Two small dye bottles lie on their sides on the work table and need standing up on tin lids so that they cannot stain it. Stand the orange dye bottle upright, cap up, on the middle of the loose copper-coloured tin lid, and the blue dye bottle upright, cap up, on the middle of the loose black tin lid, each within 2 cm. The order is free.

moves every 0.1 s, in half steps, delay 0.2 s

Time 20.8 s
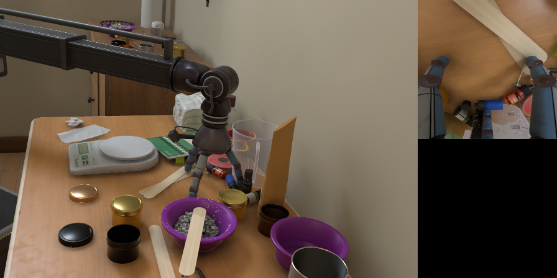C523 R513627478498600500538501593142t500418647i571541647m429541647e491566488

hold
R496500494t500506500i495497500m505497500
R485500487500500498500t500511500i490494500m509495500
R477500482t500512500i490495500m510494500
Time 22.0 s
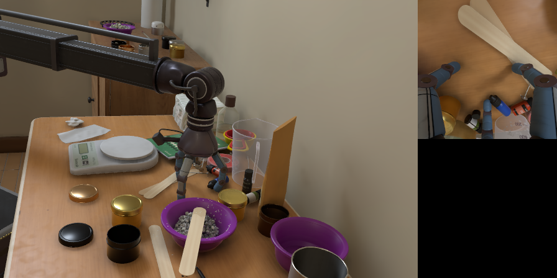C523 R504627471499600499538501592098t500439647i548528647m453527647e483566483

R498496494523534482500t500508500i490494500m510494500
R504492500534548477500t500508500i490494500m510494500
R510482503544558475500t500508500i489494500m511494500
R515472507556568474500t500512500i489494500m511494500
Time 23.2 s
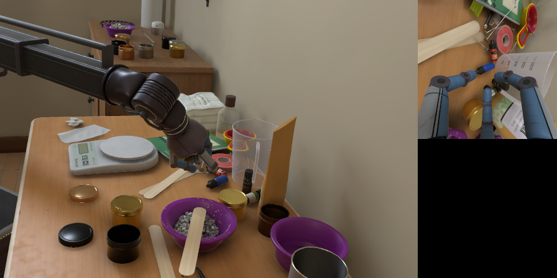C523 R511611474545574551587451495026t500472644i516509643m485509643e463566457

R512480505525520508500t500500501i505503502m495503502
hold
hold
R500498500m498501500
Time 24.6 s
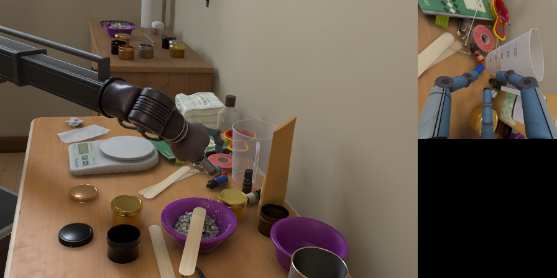C523 R514612475551564558586461467038t500473647i523513647m477514647e462573453

hold
hold
R502502502500502500500
R507510510496508504500
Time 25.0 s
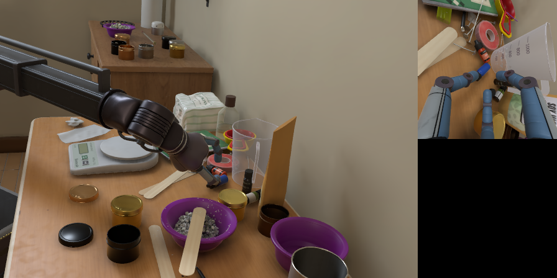C523 R514617475551564558586461467038t500473647i523513647m477514647e462578453

R512522521491512509500
R514536527483514515500
R516544527480512522500
R513544519478508524500
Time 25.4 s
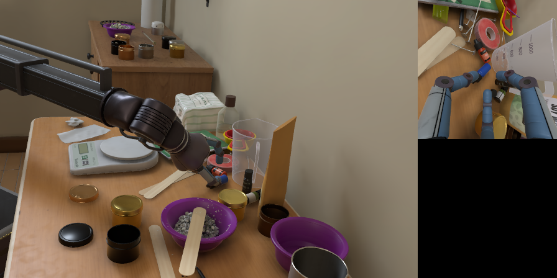C523 R515619476552567554586463464038t500473647i523513647m477514647e463578456

R509540511480504522500
R504526506485502515500
hold
R500506500
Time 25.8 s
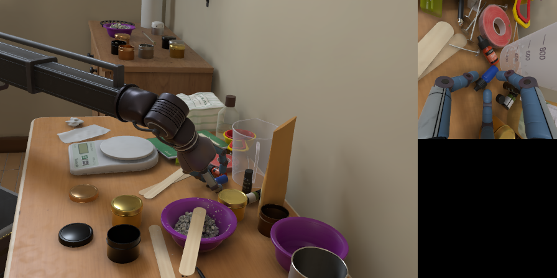C523 R517626479545578544588469465038t500473647i523513647m477514647e467578465

hold
Rt500498501
Rt500497501
Rt500503501i495497500m503497500
R504504498498500500500
R504506500t500503501
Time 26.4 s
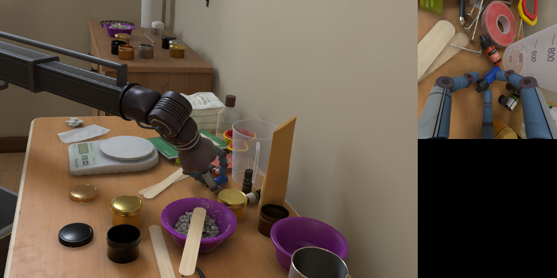C523 R517626480543580542589470465036t500475646i523513647m477514646e469578466

R504506500498500500500t500503501i495497500m503497501
R504506500498500502500t500503501i499500500m503497501
R504506500t500498500m503497500
Rt500501500i494498498m502498499
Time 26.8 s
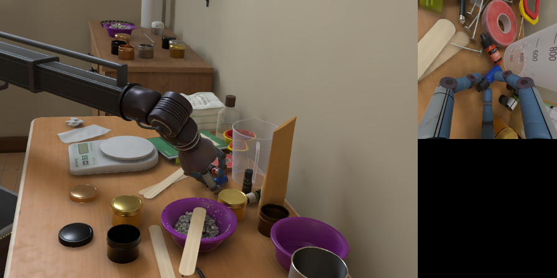C523 R517627479543580541589470465027t500480646i520511647m481512646e469578466

Rt500503498i490495496m505496497
Rt500504499
hold
hold
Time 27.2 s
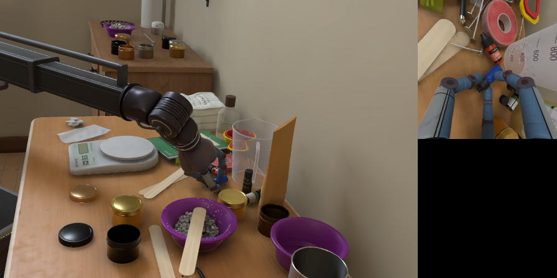C523 R517627479543580541589471465025t500482646i521511647m483511646e469578466

R502490498506500494500
R498474494513500483500
R489446489526500468500
R479424482529498456500t500502499i497499499m501497499
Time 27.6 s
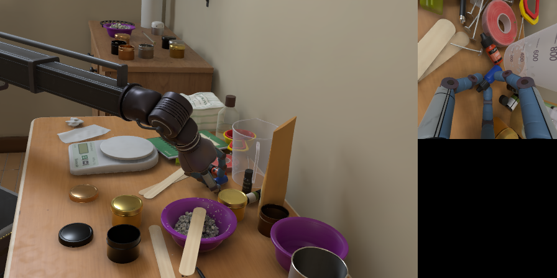C523 R517627479543580542589470465024t500482646i520510647m484510646e469578466

R466416473520496444500t500501499i501501501
R458416469501494434500
R449424466478494427500m501498499
R443434466458496427500
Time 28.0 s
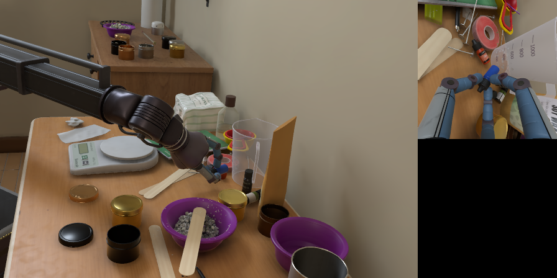C523 R515617477557564552582458461019t500481646i512507644m484511646e459578459

R439448463441500430500i501501500
R435458461425502438500t500501500m501498499
R428474453412506449500
R424486448403506459500
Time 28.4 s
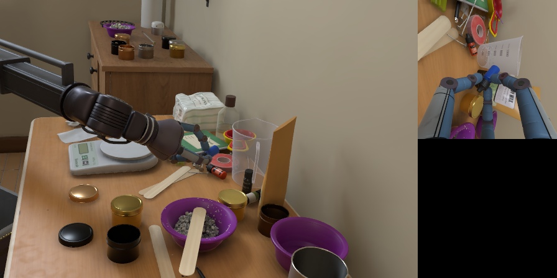C523 R507605472577545545560424473020t500481646i513508645m483511646e440578459

R417496440398508472500m501499500
R413502434394508482500
R410504429393510492500
R408506427392508500500
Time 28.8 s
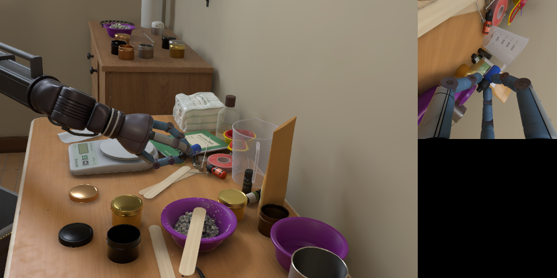C523 R496602463589540521537408515021t500481646i514508645m483510646e421578466

R408508423390508510500
R406508421393508520500
R404510419394508528500
R403510417399506538500t500502499
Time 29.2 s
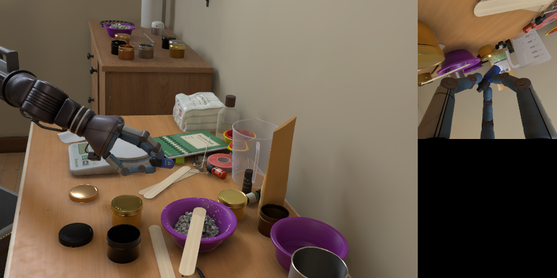C523 R482603450591541492536431563021t500481646i514508645m483511646e407578471

R405514417403504547500
R408520419410504555500
R416530426426502562500
R427540435443500565500t500501500
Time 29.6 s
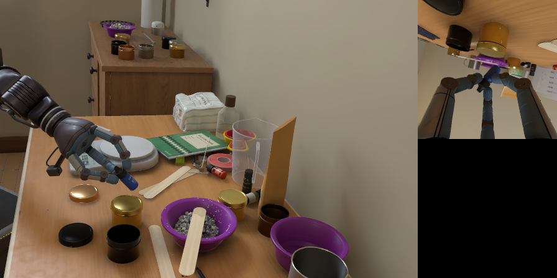C523 R466605436583544465546483587021t500481646i514509645m483511646e397578474

R442542448462498559500
R457538461478498548500
R472526476488500531500
R485514487495500518500
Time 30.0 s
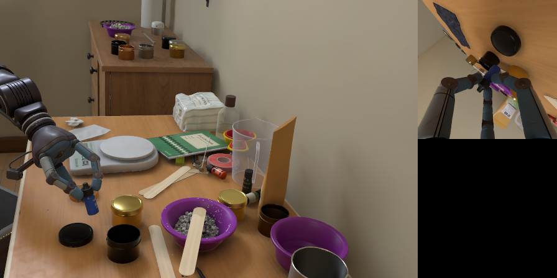C523 R454610425567553447543530585021t500481646i514509645m483511646e394578474

hold
hold
R500502500
hold
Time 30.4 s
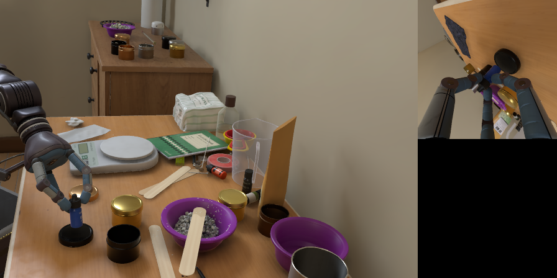C523 R450614421559559445538540583021t500481646i514509645m483511646e395578472

hold
R500508502506504500500
R498516502514508499500
R500524502516508503500
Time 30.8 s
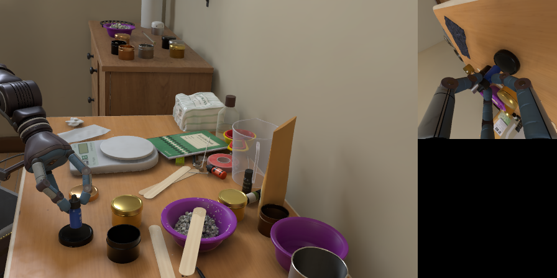C523 R450614421559559445538540583021t500481646i514509645m483511646e395578472

R502526500517506507500
R502520498511502507500
R502512498
hold
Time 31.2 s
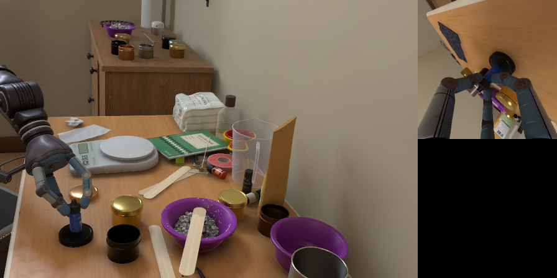C523 R450617422556564447540535585021t500481646i514509645m483511646e397578471

hold
hold
hold
Rm501500500
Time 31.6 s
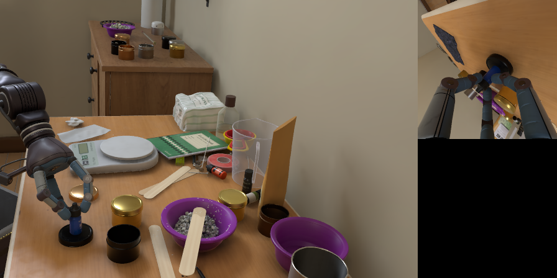C523 R450618421555566449540533586022t500481646i514509645m482510646e398578470

Rt500499500m501500500
Ri501501500m499500500
Rt500498500i502501500m498501500
Rt500498500i503502500m497501500
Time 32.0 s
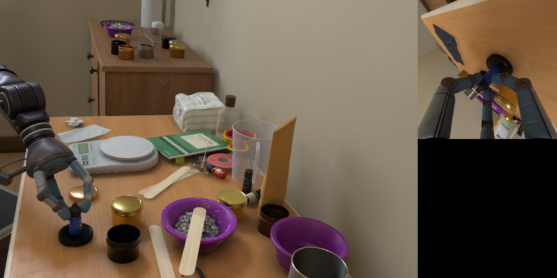C523 R450618421555566449540533586022t500481646i514509645m482511647e398578470

Rt500497500i503502500m497502500
Rt500496500i505503501
Rt500496500i505502501m498501500
Ri504502501
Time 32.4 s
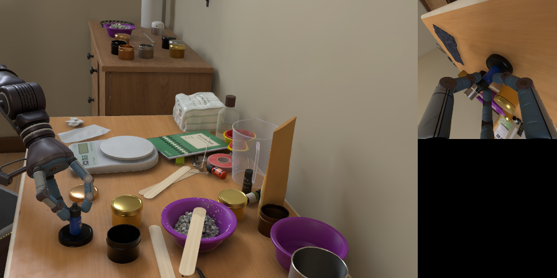C523 R450619421554566449540533586027t500478646i517510645m480512647e398578470

Ri503501501
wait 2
R498498502
R496496504498500498500
R493490509496500494500
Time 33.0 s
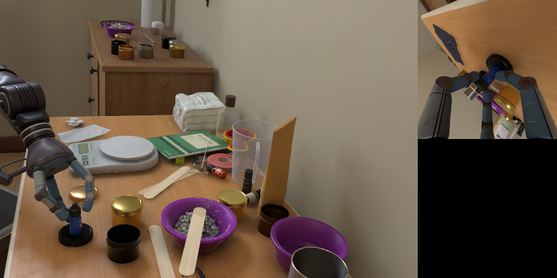C523 R450619421554566449540533586035t500474646i522512646m478513647e398578470

R487482513493500490500
R477468520487500485500
R466450529478500478500
R469436544466496479500
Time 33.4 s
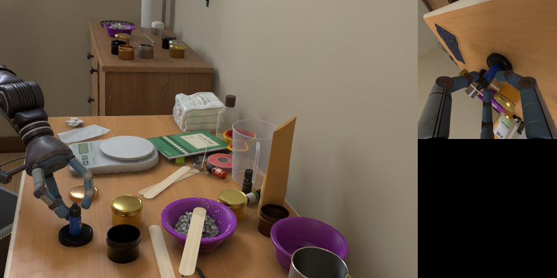C523 R449617422556564448540534585035t500474646i522512646m478513647e396578472

R485430561457488485500
R520440581452482500500
R559458596451478514500
R591476609454476526500
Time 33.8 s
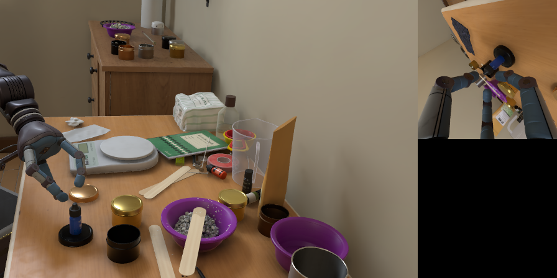C523 R445608428563550440543542580035t500474646i522512646m478513647e388578482

R607486616454476532500
R613492620457476535500
R615494620459476535500
R618496621461478535500
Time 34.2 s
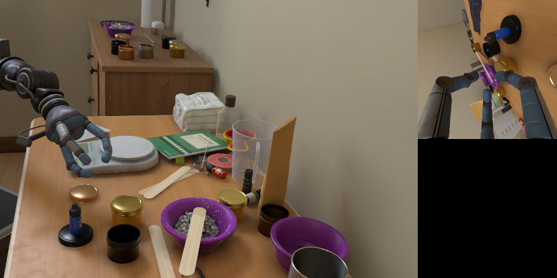C523 R456603444566540437527565571035t500474646i522512646m478513647e395578498

R618498621463478535500
R618504621467480537500
R615512620473480538500
R613526616481480540500
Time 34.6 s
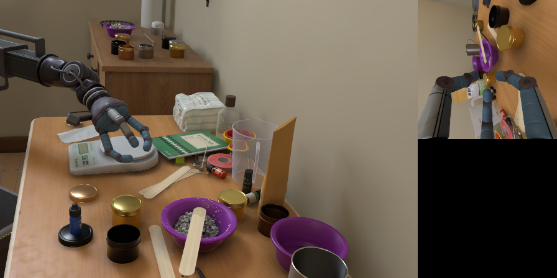C523 R474602464567539436505583555035t500474646i522512646m478513647e411578514

R609542612491480543500
R602552603497482542500
R591558593503484542500
R576552576507486536500
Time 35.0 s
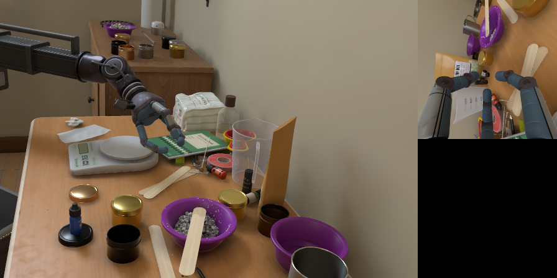C523 R492605483564545438481588543035t500474646i522512646m478513647e429578528

R559544558508490527500
R539530539508492519500
R522518522
hold
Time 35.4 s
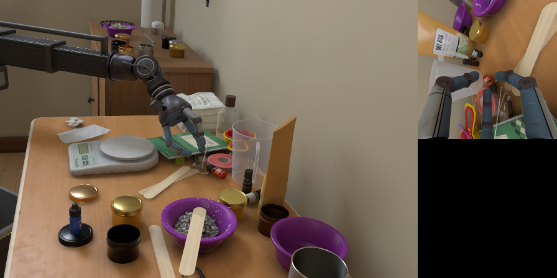C523 R505614496558559444460581543035t500474646i522512646m478513647e445578536

R504504504
hold
hold
R500500500
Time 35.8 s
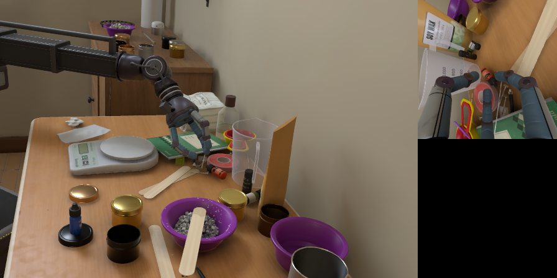C523 R508616499556563446455578543035t500474646i522512646m478513647e449578538

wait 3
R502512500504502506500
R502524498509502511500
R506534496515504517500
R506538496517504517500
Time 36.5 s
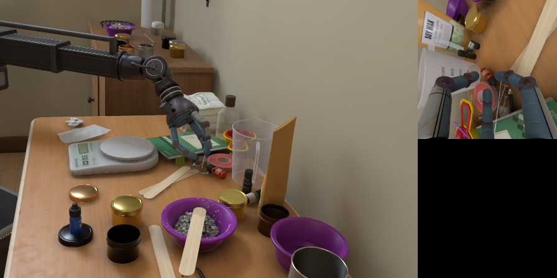C523 R508617499555564447454577545035t500474646i522512646m478513647e449578537

R514532499515502515500
R520524502513502511500
R524514504
R527508506504500506500
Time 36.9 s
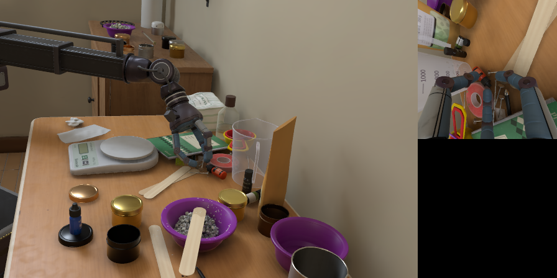C523 R509623499548573451449569551035t500474646i522512646m478513647e454578535

R524508500504500506500
R522512496507500508500
R519514491509500507500m499502500
R517514487507500508500
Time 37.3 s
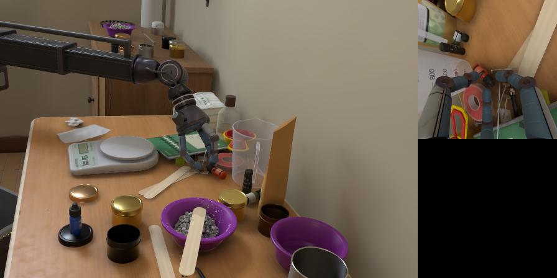C523 R513624500546576454447565554034t500474646i522512646m478511646e460578534

R513510487
Rm496508503
R508504493m497512503
Rm499503501
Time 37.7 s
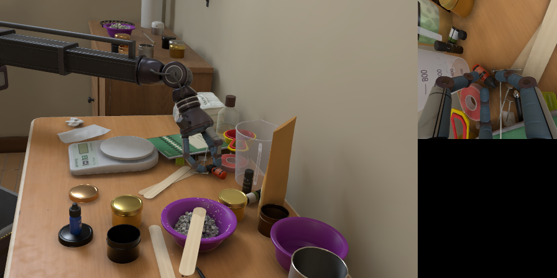C523 R515626499544579457444561556034t500474646i522512646m479509645e464578531

Ri501501500m499503501
R500500500
Rt500502500i498499500m501501501
Rt500504500i496498500m504498500
R500502498502500502500t500504500
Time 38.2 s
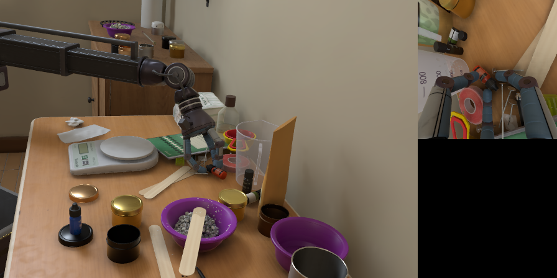C523 R516626498543579456444561556035t500474646i522512646m478513646e465578531

Rt500504500i496498500m504497500
R500502498502500502500t500504500i496498500m504498500
R500502500502500502500t500501500i498499500m502499500
Rt500504498i494497497m506497497
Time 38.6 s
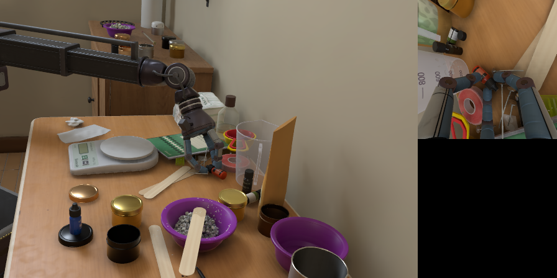C523 R516627498543579457444561556026t500479646i518510646m482510646e465578530

Rt500507497i490495495m510495495
Rt500508497i490495495m510495495
hold
hold
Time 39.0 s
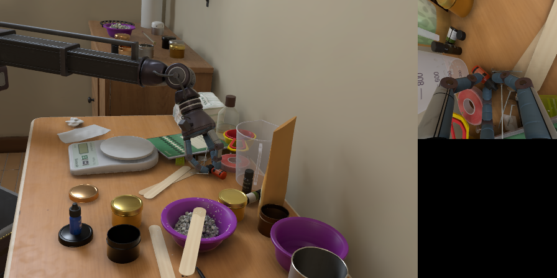C523 R516627498542580457444560557021t500481646i516509646m484509646e465578530

hold
hold
R500486500493500492500
R496470502485500485500t500504498i493498497m507498497
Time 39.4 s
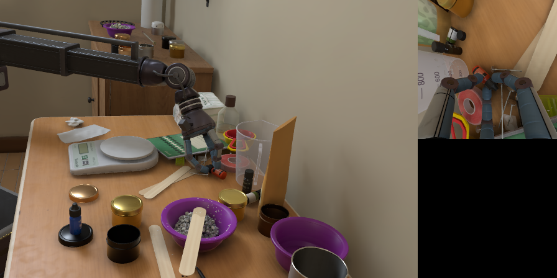C523 R516627498543580457444560557020t500482645i516508646m484508646e465578530

R490444505472502472500t500501499i494499498m506499498
R484424505467506460500t500498501i495501499m505501499
R474416500476514448500t500496502i496501499m504501499
R463420493489524439500t500498501i497500499m503500499
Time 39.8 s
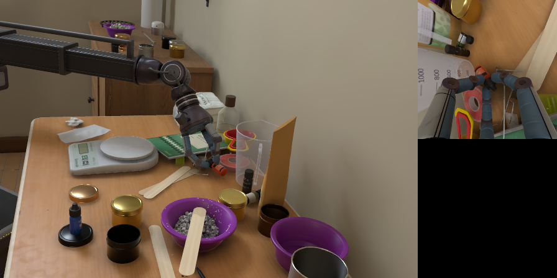C523 R515622498549571450450570551018t500485644i516508645m484508645e462578533

R452430482509532433500m502500499
R446438474523536428500t500499500i498500499
R439448467534536425500
R433458463544538424500
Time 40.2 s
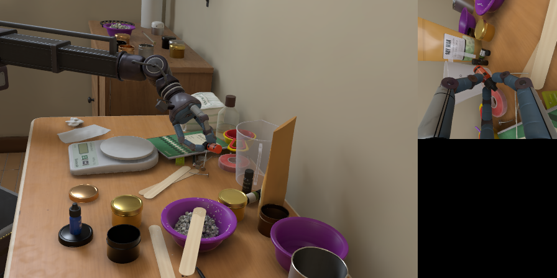C523 R510609496562551440482584552021t500482645i517508646m483509646e449578539

R429470457555538426500
R422482454565538427500
R418490450571538428500
R414498450575538430500
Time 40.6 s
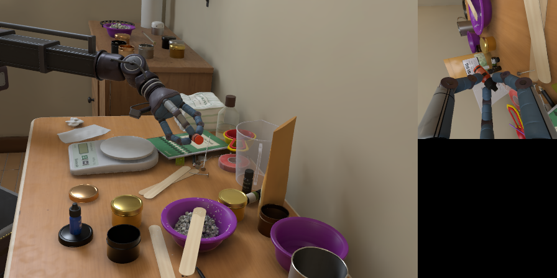C523 R499602490567540437527566570022t500481645i517509646m483509646e435578536

R410502451575538432500
R408504449577538434500m502500499
R408504449577538434500
R406506447577538436500
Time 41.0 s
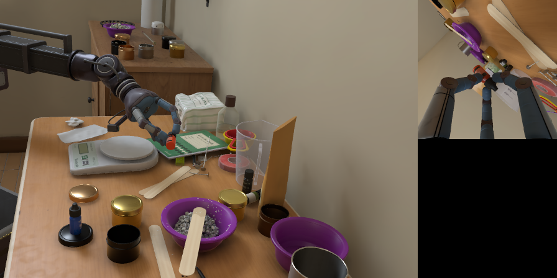C523 R486602482569539439559518579022t500481645i517509646m483509646e421578528

R406506447578538438500m502500500
R406508449578540438500i498500500
R406508449580540440500
R406510449580540442500
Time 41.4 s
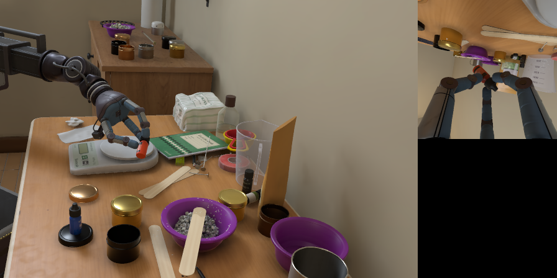C523 R471602474571540442571463560022t500481645i517509646m483509646e406578521

R408514449582542444500i498500499
R410522451582542450500
R418532456577542460500
R429538461570538471500
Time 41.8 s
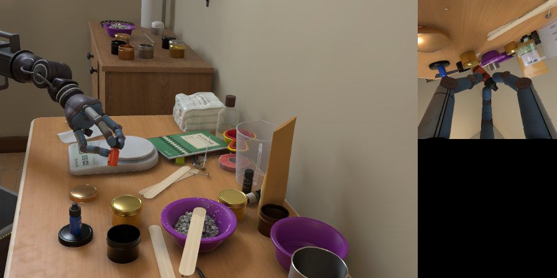C523 R456604465571543445561423518022t500481645i517509646m483509646e392578513

R446538470557530482500
R460532479543522489500
R475522486528514494500
hold
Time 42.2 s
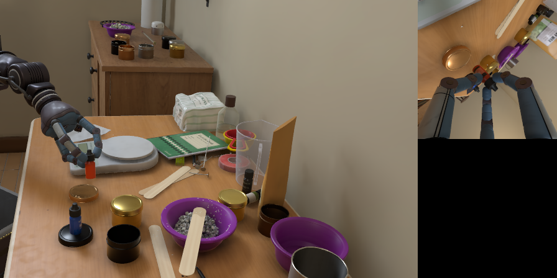C523 R445610459568553449547415476022t500481645i517509646m483509646e383578506

hold
R498504498
hold
hold
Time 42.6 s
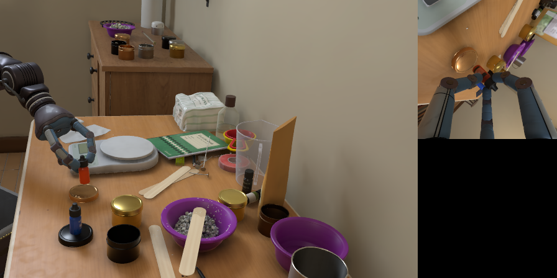C523 R443612458567556451545417466022t500481645i517509646m483509646e382578503

R500500500
hold
hold
hold
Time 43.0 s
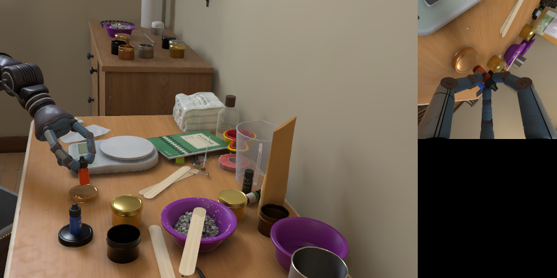C523 R443612458567556451545417466022t500481645i517509646m483509646e382578503

R500510500504500506500
R500520500509502509500
R502528498513502513500
R504528496513502515500
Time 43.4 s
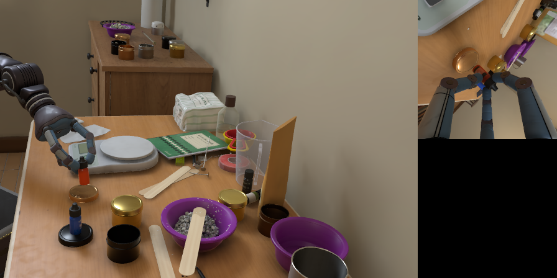C523 R443613458566557451546418466022t500481645i517509646m483509646e382578503

R504520496509500511500
R502512498
hold
hold
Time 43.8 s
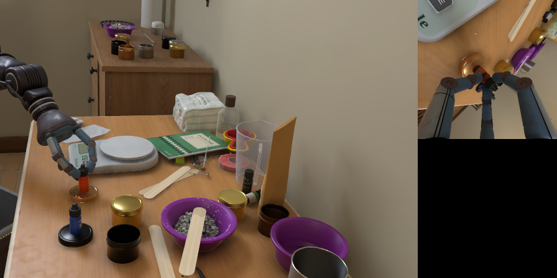C523 R443617458561564454551424461022t500481645i517509646m483509646e385578501

hold
hold
hold
Rt500495501i503502500m497502500
